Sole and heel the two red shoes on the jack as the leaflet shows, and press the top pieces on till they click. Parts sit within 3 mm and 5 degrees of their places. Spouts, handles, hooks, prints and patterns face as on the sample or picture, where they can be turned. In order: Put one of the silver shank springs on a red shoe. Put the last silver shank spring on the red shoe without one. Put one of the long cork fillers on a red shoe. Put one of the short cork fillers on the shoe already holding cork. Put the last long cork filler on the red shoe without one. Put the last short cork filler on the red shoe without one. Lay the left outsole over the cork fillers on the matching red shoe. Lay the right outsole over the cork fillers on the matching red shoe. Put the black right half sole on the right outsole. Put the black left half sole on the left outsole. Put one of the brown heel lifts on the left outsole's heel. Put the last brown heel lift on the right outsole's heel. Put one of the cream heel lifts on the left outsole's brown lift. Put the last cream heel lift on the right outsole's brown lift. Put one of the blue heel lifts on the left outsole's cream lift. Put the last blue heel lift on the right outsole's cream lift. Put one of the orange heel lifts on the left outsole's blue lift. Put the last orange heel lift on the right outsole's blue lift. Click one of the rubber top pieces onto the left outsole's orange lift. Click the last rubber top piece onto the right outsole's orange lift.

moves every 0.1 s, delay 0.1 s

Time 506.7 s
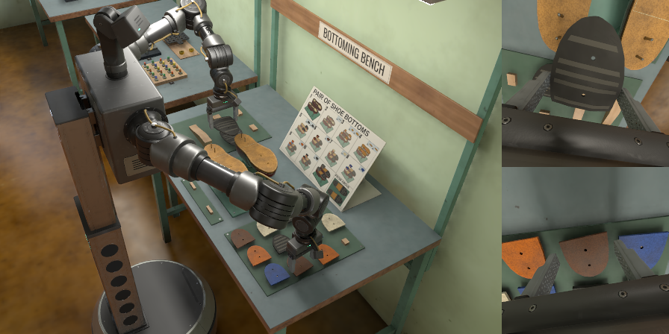C540 R538813499500600500419500441079e510704461 L470775636500600500413500450096e447681684

L510501442e530500451
L510501443e526491447
L510502443e523492444
L510503443e520500446
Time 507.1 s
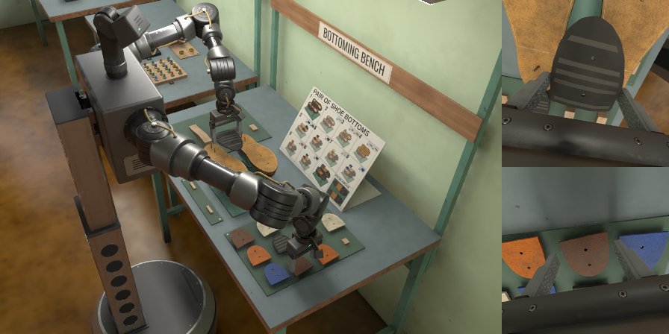C540 R538813500500600500419500441079e510704461 L474775613500600500413500450096e458679662

L509505445e517508448
L508507450e513509452
L507510460
L505512471
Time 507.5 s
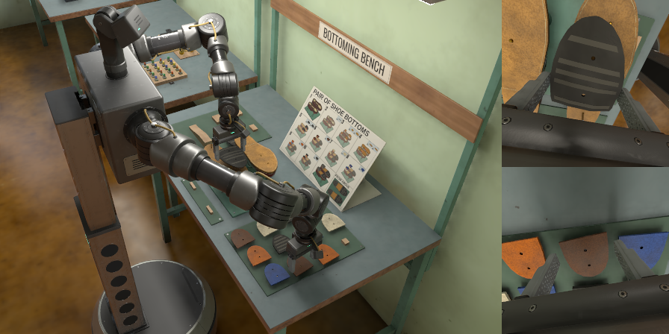C540 R538813499500600500419500441079e510704461 L478778592500600500413500450096e464683643

L503510483
hold
hold
hold
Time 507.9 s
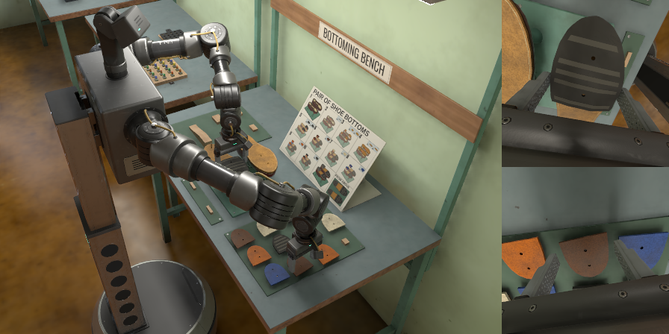C540 R538813499500600500419500441079e510704461 L479781585500600500413500450096e465685639

hold
hold
hold
L500501500
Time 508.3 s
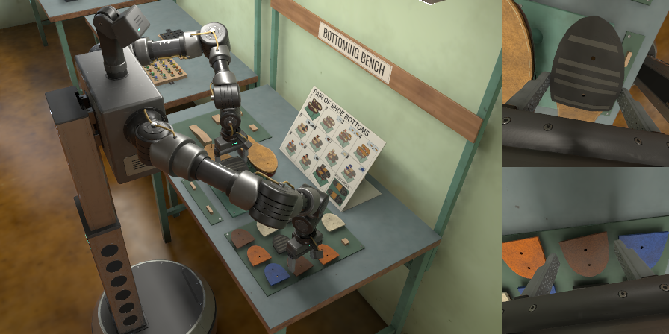C540 R538813499500600500419500441079e510704461 L479781586500600500413500450096e465685639

L499502501
L499503501
L500504500
L500504500
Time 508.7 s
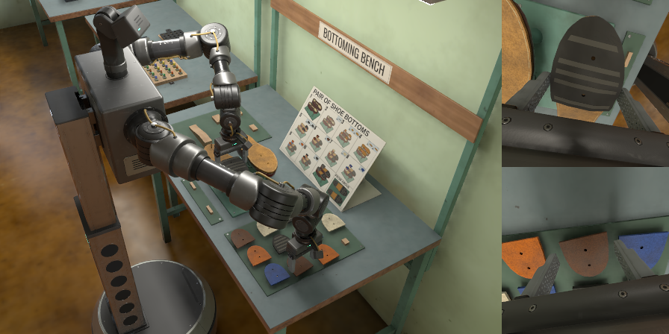C540 R538813499500600500419500441079e510704461 L479782586500600500413500450096e465686639

L500504500
L500504500
L500504500
hold
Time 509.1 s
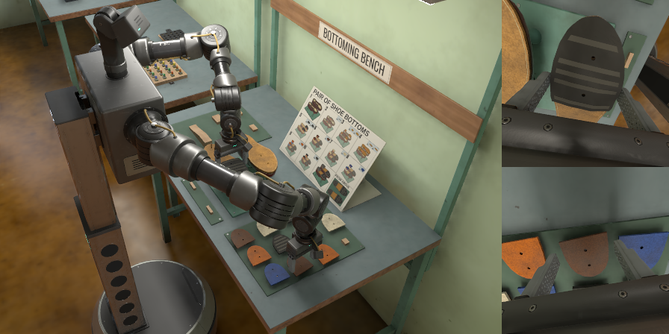C540 R538813499500600500419500441079e510704461 L479784586500600500413500450096e465687638

L499501501
hold
hold
L500500500
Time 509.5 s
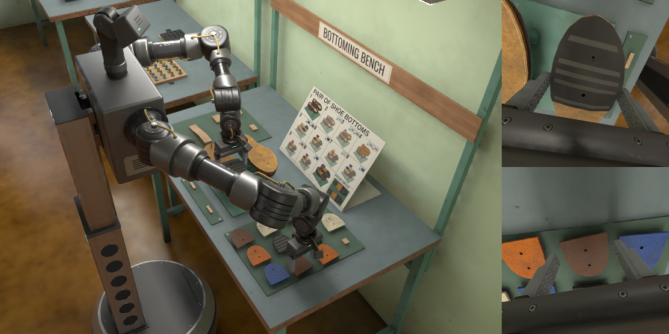C540 R538813499500600500419500441079e510704461 L479784586500600500413500450096e465687639

hold
L500499500
hold
L500499500
L500500500
hold
hold
L500500500500500500511
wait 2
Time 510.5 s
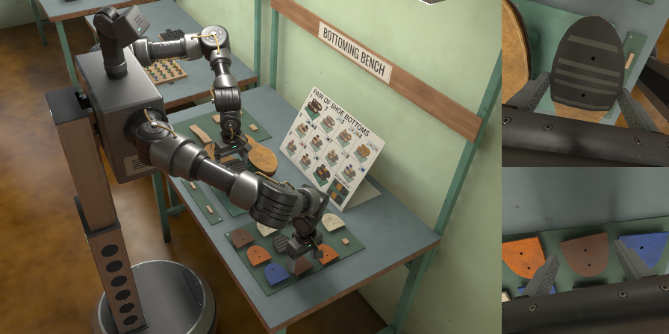C540 R538813499500600500419500441079e510704461 L479784586500600500413500450107e465687638

hold
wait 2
L501488505
L503476513
L506468527
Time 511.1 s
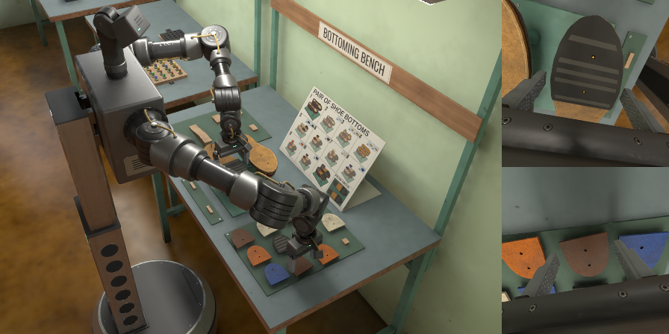C540 R538813499500600500419500441079e510704461 L479781587500600500413500450107e465684641

L508468539
L509474550500501500500
L508484555
L505497557
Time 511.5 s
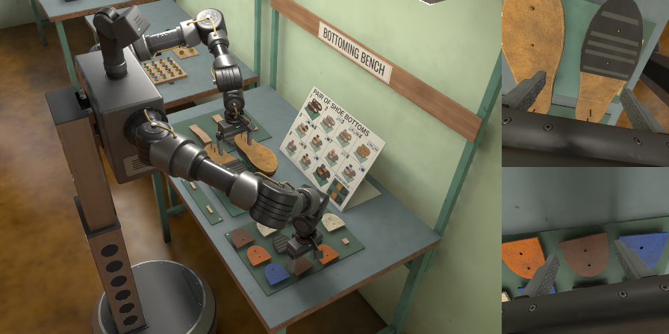C540 R538813499500600500419500441079e510704461 L483770603500600500413500451107e459675657

L501507558
L498516558500501500500
L496521557
L494526554e482513536
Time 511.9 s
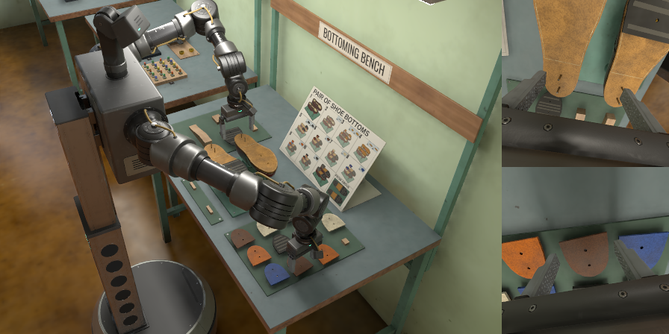C540 R538813499500600500419500441079e510704461 L483773626500600500412500452107e452678675

L493528553500501500500
L493530552
L493530551501501500500
L492532550
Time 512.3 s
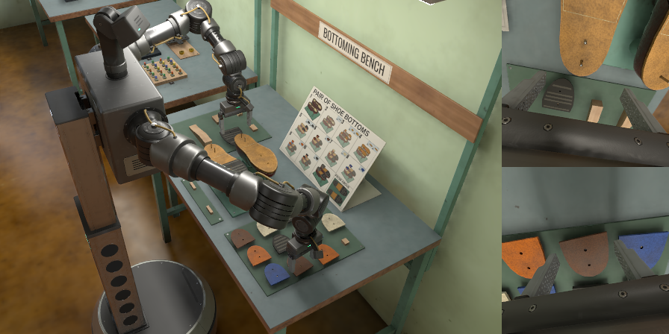C540 R538813499500600500419500441079e510705461 L480785647500600499412500453107e444685689

L491533550500501500500
L492534549
L492534548
L493534544
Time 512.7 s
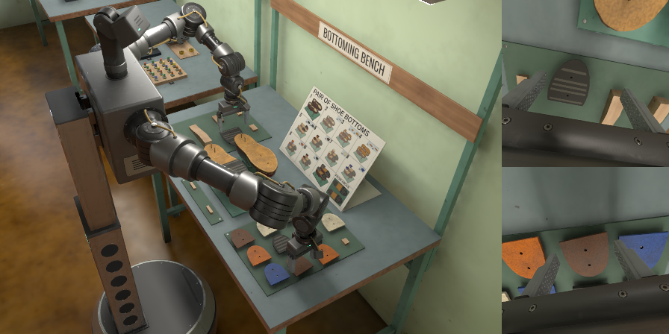C540 R538813499500600500419500441079e510705461 L477798667500600499411500454107e436694698

L494533538501501500500
L496528527e490525508
L497522517
L498513508
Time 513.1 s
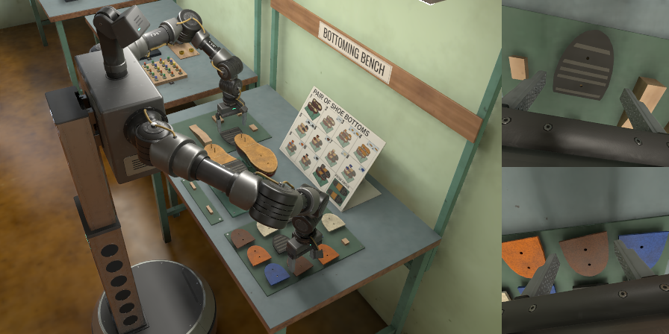C540 R538813499500600500419500441079e510704461 L475811681500600500411500455107e432704702

hold
L500500500
hold
hold
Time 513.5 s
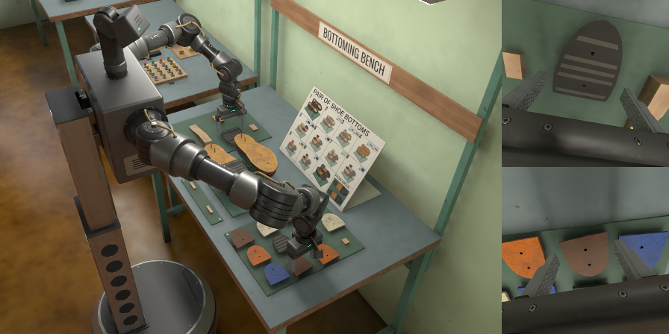C540 R538813499500600500419500441079e510704461 L475813682500600500411500455107e431704702

L500506500
L500513500
L500515500
L501511500e499512499
